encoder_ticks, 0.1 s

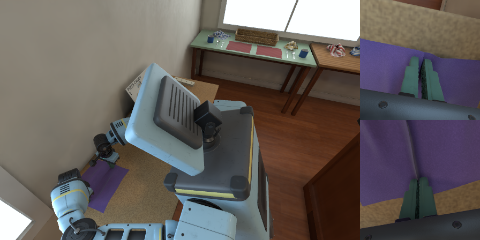R joints 106 3 -97 52 -94 79 -37, 604 -30 813, 0 -1 -100, 100 -5 0, 2. L joints 110 23 -102 65 91 -75 -51, 611 179 815, -1 0 -100, 100 -6 -1, 7. Torso joints 415. Base. Camera 79 412 1749, 20 -69 -69, -95 -31 3
3252,2080,947,2637,983,2944,1623,2,3295,2312,883,2789,3087,1197,1470,7,415,0,0,2048

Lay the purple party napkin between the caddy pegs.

3250,2078,947,2631,984,2944,1619,0,3292,2309,882,2782,3089,1196,1466,7,414,0,0,2048
